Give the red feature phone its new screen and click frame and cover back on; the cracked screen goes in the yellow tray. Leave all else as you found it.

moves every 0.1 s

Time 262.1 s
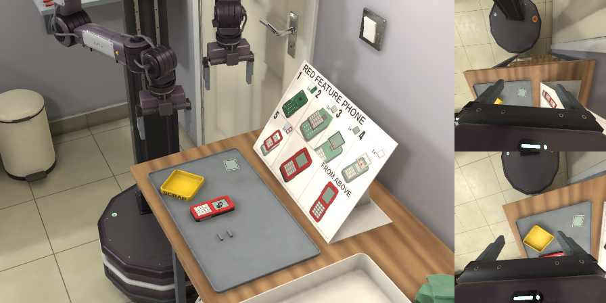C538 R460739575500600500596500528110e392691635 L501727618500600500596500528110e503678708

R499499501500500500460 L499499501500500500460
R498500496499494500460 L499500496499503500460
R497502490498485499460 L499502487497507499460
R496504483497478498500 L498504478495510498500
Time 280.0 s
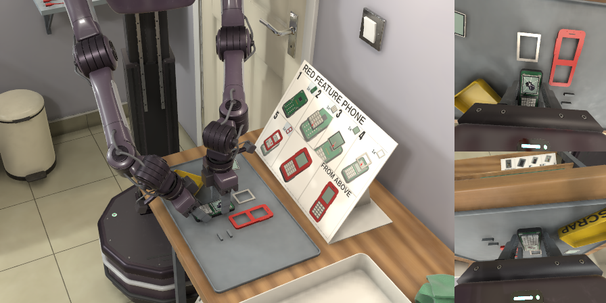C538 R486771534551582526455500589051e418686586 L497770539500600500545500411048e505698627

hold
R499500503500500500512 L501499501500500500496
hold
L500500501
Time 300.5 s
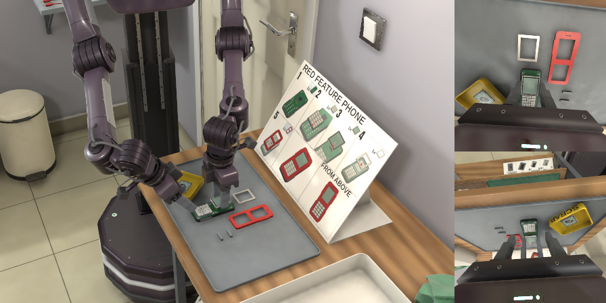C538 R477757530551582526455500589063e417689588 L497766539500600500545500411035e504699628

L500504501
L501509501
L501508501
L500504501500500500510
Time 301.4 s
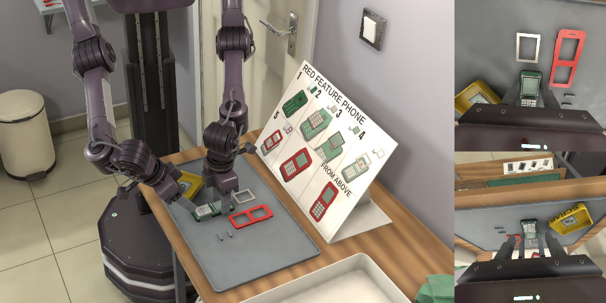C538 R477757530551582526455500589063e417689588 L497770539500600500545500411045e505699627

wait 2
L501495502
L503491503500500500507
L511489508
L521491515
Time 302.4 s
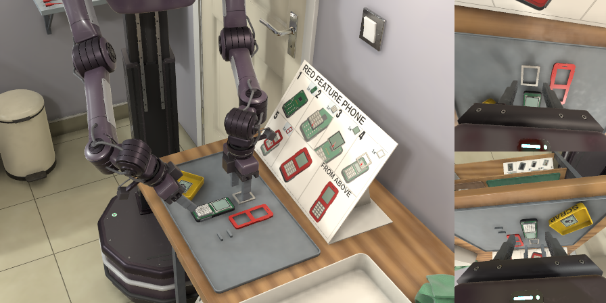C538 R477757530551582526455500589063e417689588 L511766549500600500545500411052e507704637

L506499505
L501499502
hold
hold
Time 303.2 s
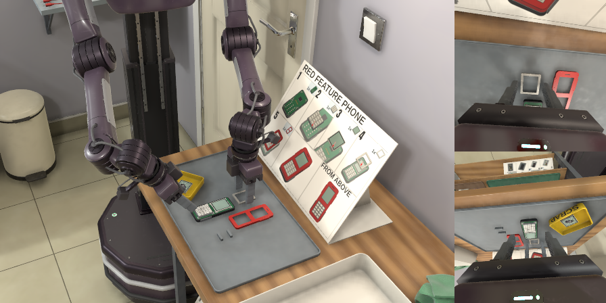C538 R477757530551582526455500589063e417689588 L513770550500600500545500411052e508704638

hold
L499500501
hold
L500499501500500500460
L500499501500500500460
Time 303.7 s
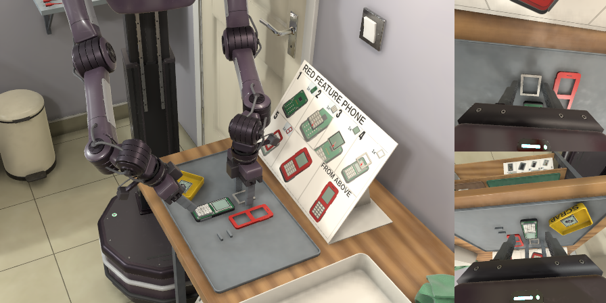C538 R477757530551582526455500589063e417689588 L512772550500600500545500411052e509704638

L500499501500500500460
hold
L499499501
L499499501500500500460
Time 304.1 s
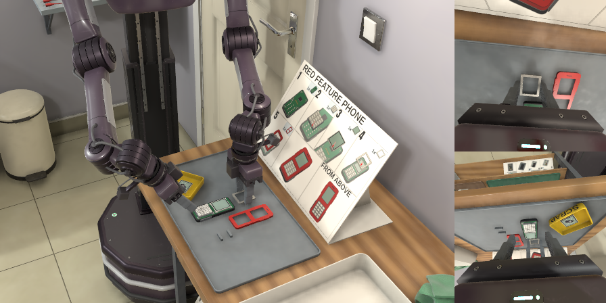C538 R477757530551582526455500589063e417689588 L513772550500600500545500411041e509704638

L499499501500500500490
L500499501500500500490
L500499501499500500490
hold
L499500501500500500500
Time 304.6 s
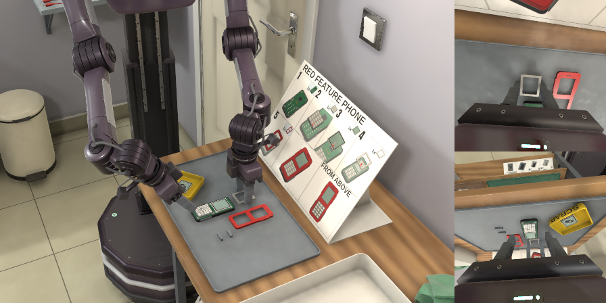C538 R477757530551582526455500589063e417689588 L512772550500600499545499411041e509704639

hold
hold
L500499501
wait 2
L499495501
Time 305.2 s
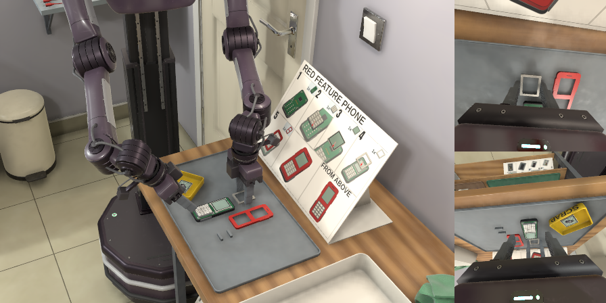C538 R477757530551582526455500589063e417689588 L512772550500600500545500411041e509704638

L499491501
L495486498
L490483494
L479486487
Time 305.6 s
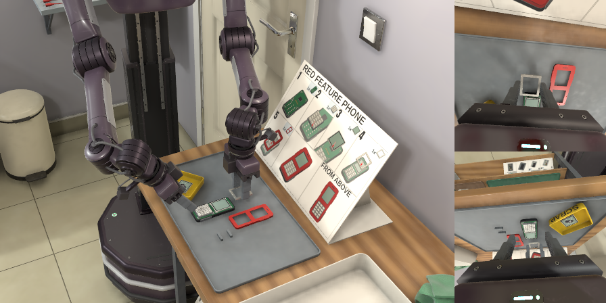C538 R477757530551582526455500589063e417689588 L509766548500600499545499411041e507704637

L471492482
L473497482
L479500486
L486502492
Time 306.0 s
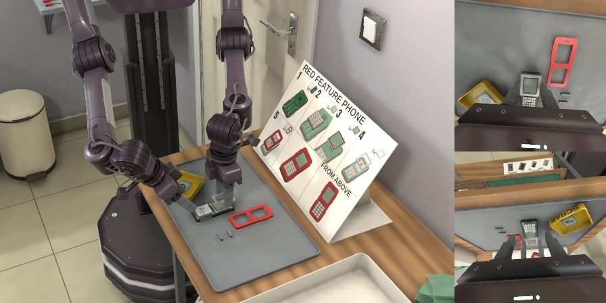C538 R477757530551582526455500589063e417689588 L499765540500600500545500411041e504700630

L493502496
L497501499
L499500501
hold
hold
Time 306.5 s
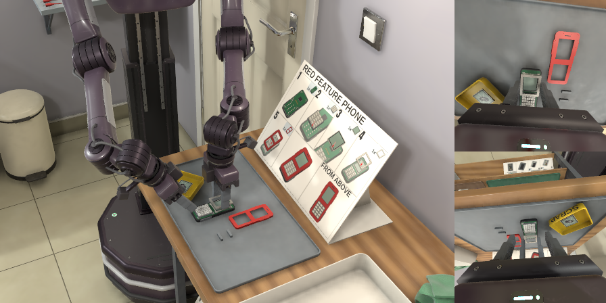C538 R477757530551582526455500589063e417689588 L498766539500600499545500411041e504699628

L500503501
L500507501
L500507501
L500505502
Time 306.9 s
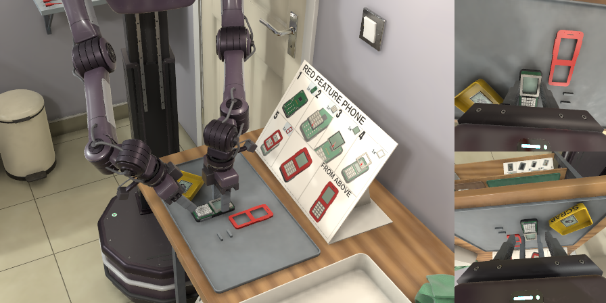C538 R477757530551582526455500589063e417689588 L497769539500600500545500411041e505699628

L500504502
L500504501
L500505501
R500499501 L500507502
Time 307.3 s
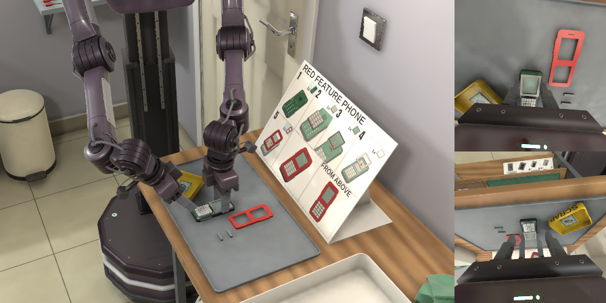C538 R477756530551582526455500589063e417689588 L497769539500600499545499411041e505699627

L500508502
L500509502501500500500
hold
L500508502
hold
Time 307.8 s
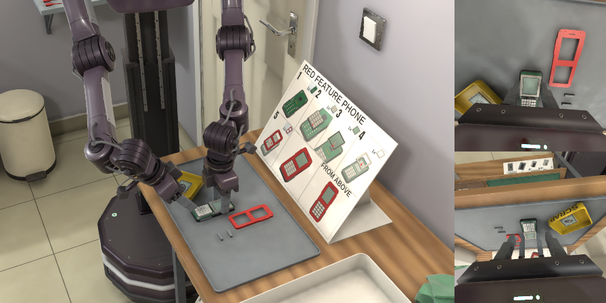C538 R477756530551582526455500589063e417688588 L497770539500600500545500411041e505698626

hold
L500505502
L500502502
L500500502
L500498502
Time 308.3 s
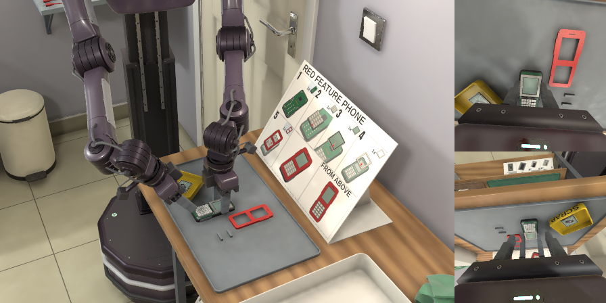C538 R477757529551582526455500589063e417689588 L497770539500600500545500411041e505698627

L500496502
L500495502
L499494501
L499494501
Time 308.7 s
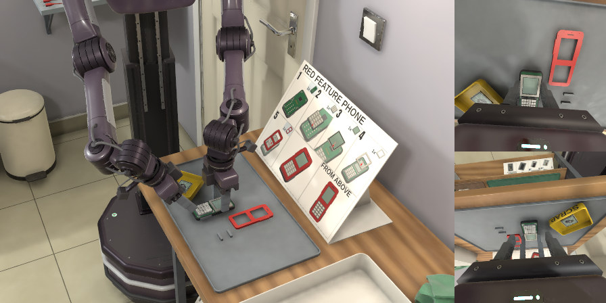C538 R477757530551582526455500589063e417689588 L497769539500600500545500411041e505699627

hold
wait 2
L500498501
L500500501
L500503501
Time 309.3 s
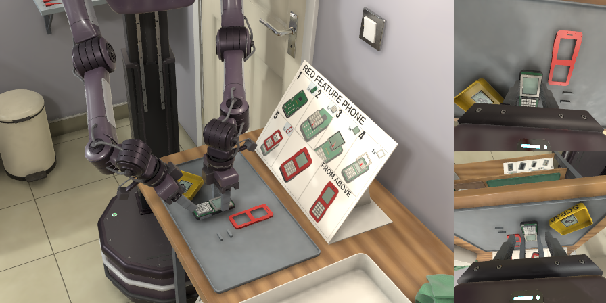C538 R477757530551582526455500589063e417689588 L497768539500600500545500411041e504699627

L500504501
L500503502
L500501502500500500511
hold
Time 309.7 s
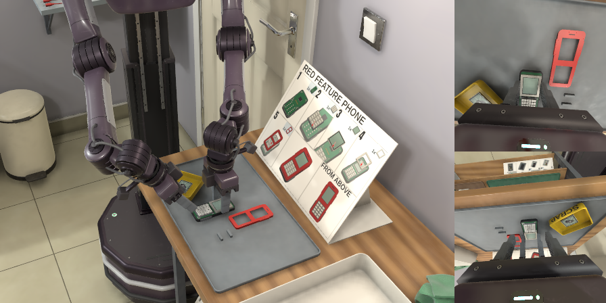C538 R477757530551582526455500589063e417689588 L497770539500600500545500411041e505699627

L499499501
hold
L500499501
hold
hold
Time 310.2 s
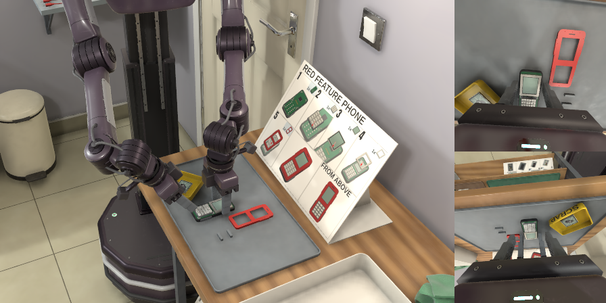C538 R477757530551582526455500589063e417689588 L497770539500600500545500411052e505699627

hold
hold
L501495501
L504491499499500500512
L514490494
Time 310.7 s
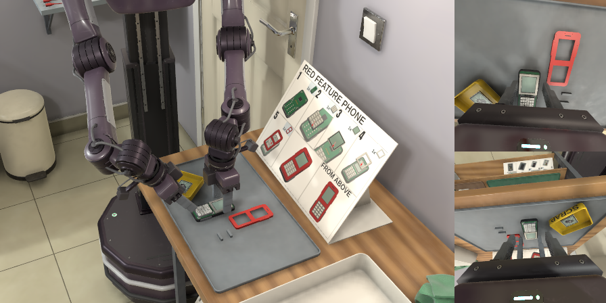C538 R477757530551582526455500589063e417689588 L499767538500600500545500411052e505699627

L526492490
L534494486
L536497485
L528499488
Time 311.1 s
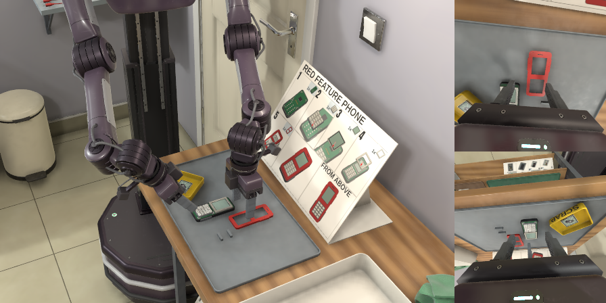C538 R477757530551582526455500589063e417689588 L513766532500600500545500411064e510694621

L518499494
L508498498
hold
hold
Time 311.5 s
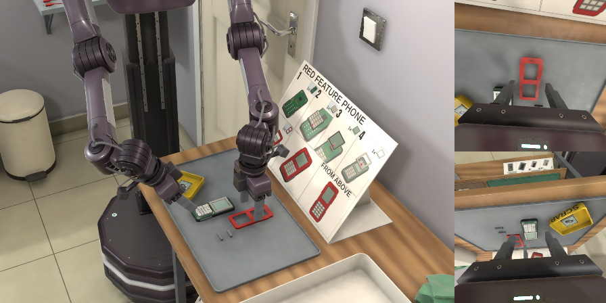C538 R477757530551582526455500589063e417689588 L517766531500600500545500411064e512692619

hold
L499507502501499500500
L499514502
L499513502500499500500
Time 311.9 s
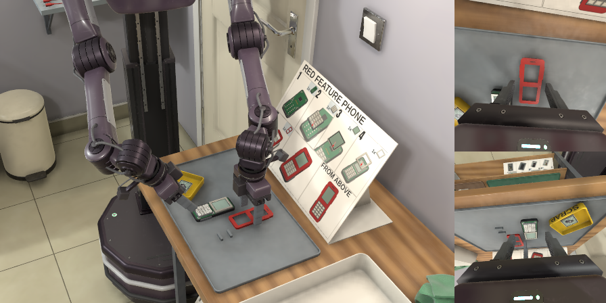C538 R477757530551582526455500589063e417689588 L517770531500600501546501411064e512690617

L499508502
hold
hold
L500499501500500500460
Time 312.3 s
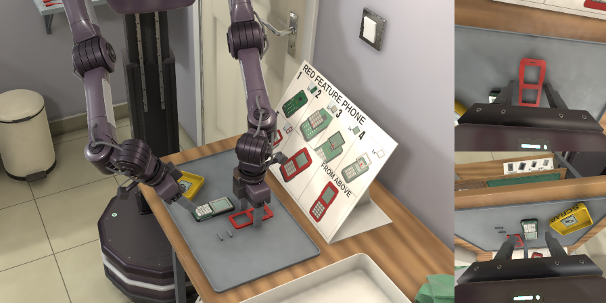C538 R477757530551582526455500589063e417689588 L516772531500600501546501411064e512690617

L500499501500500500460
L499498501500500500460
hold
L499499502500500500460
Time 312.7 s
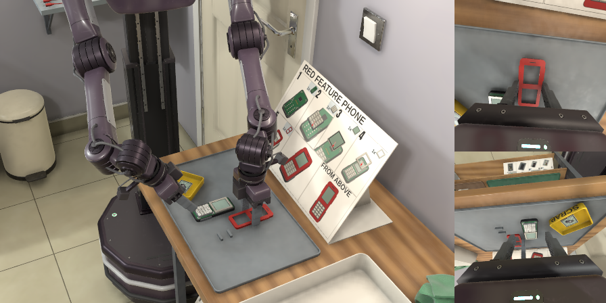C538 R477757530551582526455500589063e417689588 L516772531500600501546501411047e512690616

L500499502499500500460
L500499502499500500490
L500499502500500500490
L499499502500500500490
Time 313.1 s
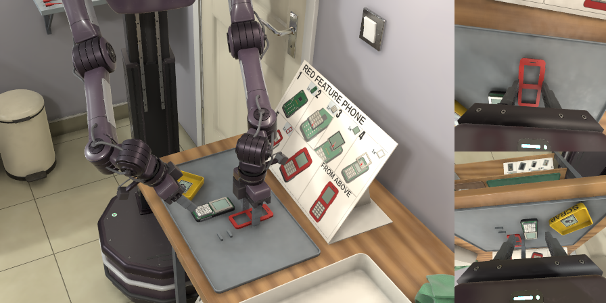C538 R477757530551582526455500589063e417689588 L517772531500600500546500411047e513690617

hold
hold
L500499502500500500500
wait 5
L500498502
hold
hold
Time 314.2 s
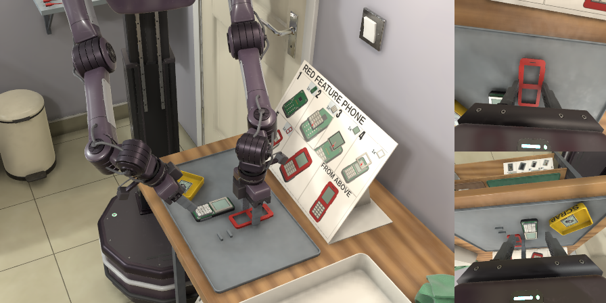C538 R477757530551582526455500589063e417689588 L517772531500600500546500411047e513690617

hold
L499494502
L497489503
L490485505
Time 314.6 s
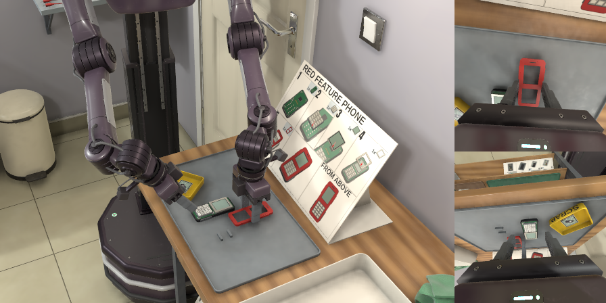C538 R477757530551582526455500589063e417689588 L516769532500600500546500411047e512691618

L479483507
L464488510
L455494512
L459498511
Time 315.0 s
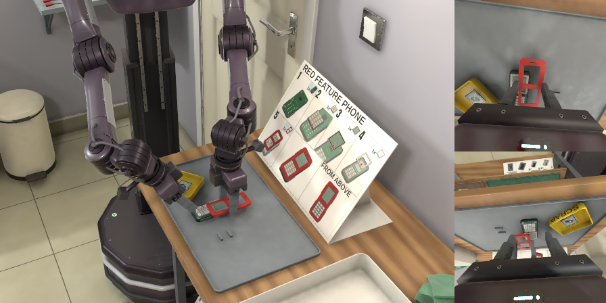C538 R477757530551582526455500589063e417689588 L500765535500600500546500411047e506696623

L469499509500501500500
L479500506
L488501504
L495501503
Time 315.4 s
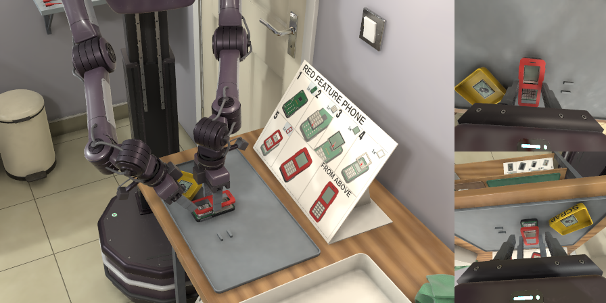C538 R477757530551582526455500589063e417689588 L492765537500600500545500411047e502697625

L498500502
hold
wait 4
L501499500
hold
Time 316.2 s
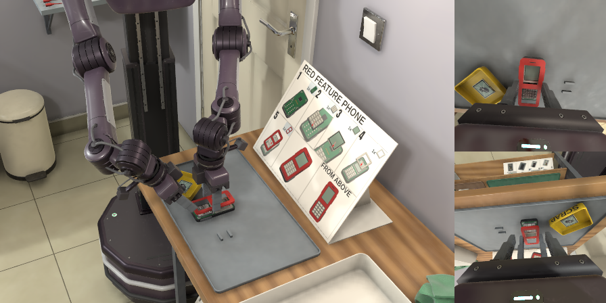C538 R477757530551582526455500589063e417689588 L492765537500600500545500411047e502697625

L500499501
hold
hold
L500504502
L500509502
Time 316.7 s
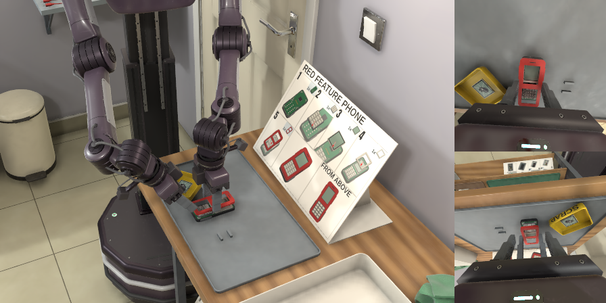C538 R477757530551582526455500589063e417689588 L492766537500600500545500411047e502697625

L501508502
L500505501
L500505501
L500505501
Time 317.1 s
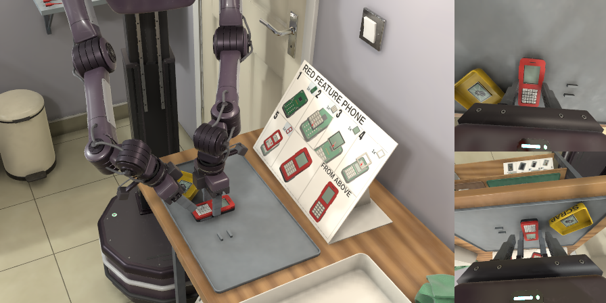C538 R477757530551582526455500589063e417689588 L492769537500600500545500411047e503697624

L500506502
L500508502
L500510502
L500512502
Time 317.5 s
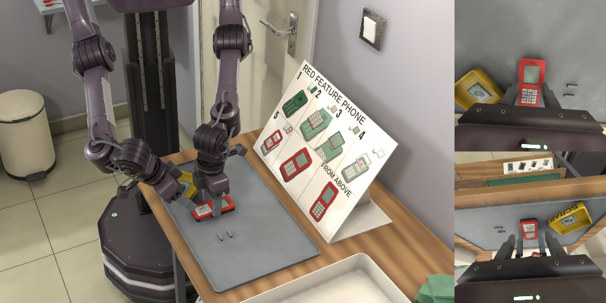C538 R477756530551582526455500589063e417688588 L492770537500600500545500411047e503696623

hold
hold
L500508502
L500504502
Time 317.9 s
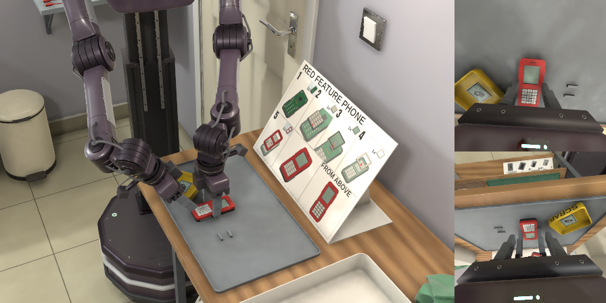C538 R477756530551582526455500589063e417688587 L492770537500600500545500411047e503696623

L500501502
L500498502
L500497502
L500496502
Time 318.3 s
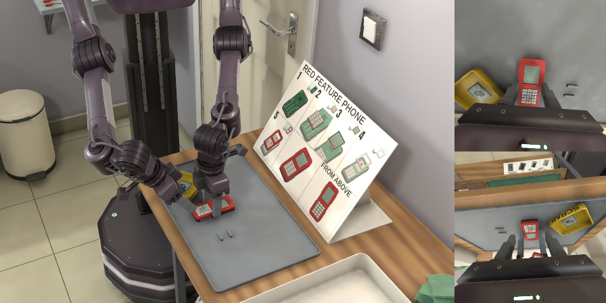C538 R477757529551582526455500590063e417689588 L492770536500600500545500411047e503697624

L500495502
L500494502
hold
hold
